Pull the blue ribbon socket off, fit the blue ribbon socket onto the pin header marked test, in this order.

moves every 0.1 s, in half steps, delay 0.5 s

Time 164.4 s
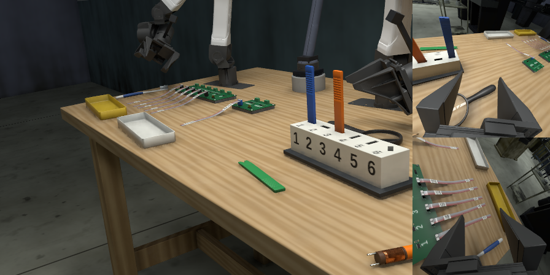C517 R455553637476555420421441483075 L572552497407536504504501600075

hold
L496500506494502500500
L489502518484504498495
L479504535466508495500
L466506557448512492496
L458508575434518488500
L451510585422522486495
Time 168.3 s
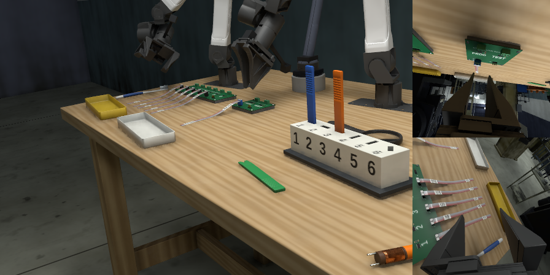C517 R455553637476555420421441483075 L522567579439572466554505416029

L494528496
hold
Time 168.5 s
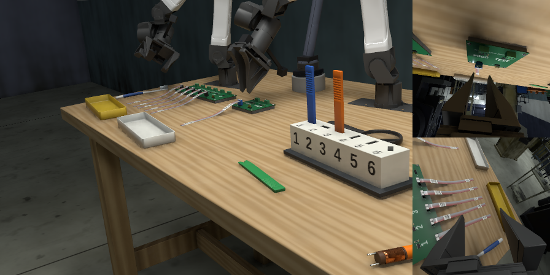C517 R455553637476555420421441483075 L520569579440572466554505416029

hold
L500506500
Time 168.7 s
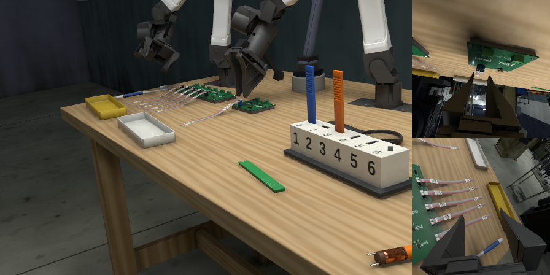C517 R455553637476555420421441483075 L517572578439572466554507416029

hold
hold
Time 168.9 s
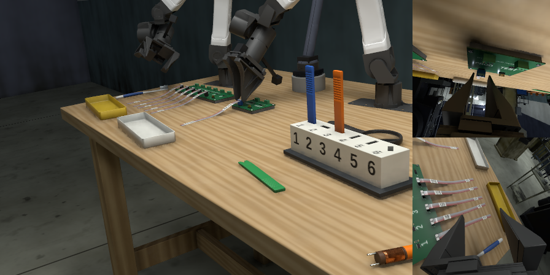C517 R455553637476555420421441483075 L516575578439572466554507416029

hold
hold
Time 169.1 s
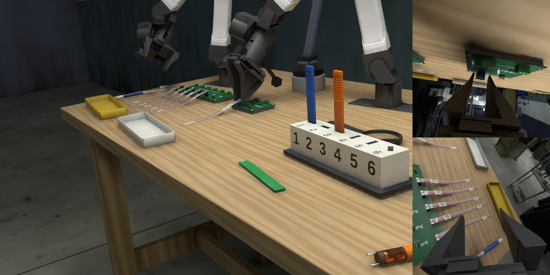C517 R455553637476555420421441483075 L516576578439572466554507416029

L500500504502502502500
L502496510502504502471
hold
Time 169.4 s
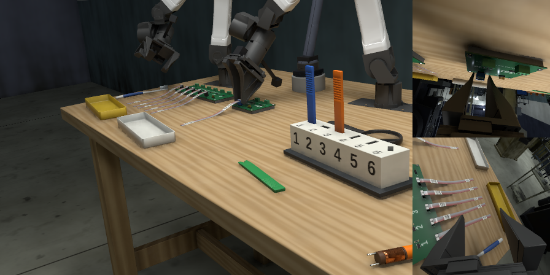C517 R455553637476555420421441483075 L516576578439572466554507416029

L502496506
hold
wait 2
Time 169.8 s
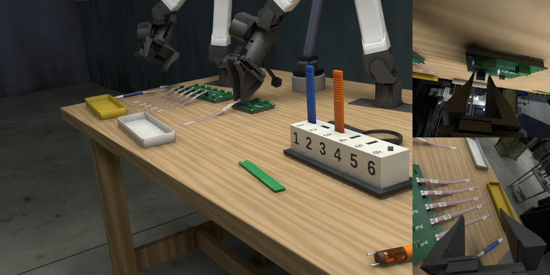C517 R455553637476555420421441483075 L516576578439572467554507416029

hold
hold
